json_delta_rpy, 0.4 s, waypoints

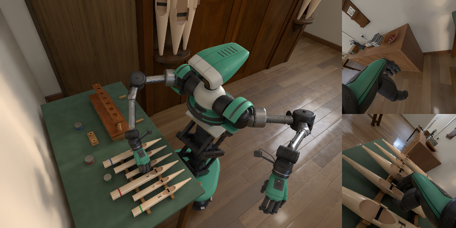R 509 -10 38, 0 5 -100, 10 99 5, 25, tips 15 26 124, 21 67 126, 4 66 126, -12 65 122, -28 67 109. L 303 537 282, 0 -1 -100, -87 -49 0, 62, tips 15 -9 125, 21 -85 126, 4 -86 125, -12 -86 122, -26 -84 111. Base. Camera 850 509 1093, -50 -51 -70, -75 66 6

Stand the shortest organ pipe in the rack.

{"right": {"position": {"x": 0.2, "y": 0.0, "z": 7.3}, "rotation": {"roll": -0.1, "pitch": 0.3, "yaw": 0.0}, "grip": 0.07, "thumb": {"thumb_x": 4.0, "thumb_y": 35.2, "thumb_z": -15.1}, "index": {"index_x": -1.3, "index_y": -20.4, "index_z": -7.4}, "middle": {"middle_x": -0.1, "middle_y": -10.8, "middle_z": -4.6}, "ring": {"ring_x": 0.4, "ring_y": -6.0, "ring_z": -1.8}, "little": {"little_x": 0.1, "little_y": -3.9, "little_z": 0.0}}, "left": {"position": {"x": -0.1, "y": -0.5, "z": 0.3}, "rotation": {"roll": 0.0, "pitch": 0.3, "yaw": -0.7}, "thumb": {"thumb_x": 0.1, "thumb_y": 0.2, "thumb_z": 0.0}, "index": {"index_x": 0.1, "index_y": 1.7, "index_z": 0.0}, "middle": {"middle_x": 0.0, "middle_y": 0.2, "middle_z": 0.0}, "ring": {"ring_x": 0.0, "ring_y": 0.5, "ring_z": 0.0}, "little": {"little_x": -0.9, "little_y": -3.7, "little_z": -1.7}}, "base": {"forward": 0.1, "left": 0.4, "turn_left": 0.0}}
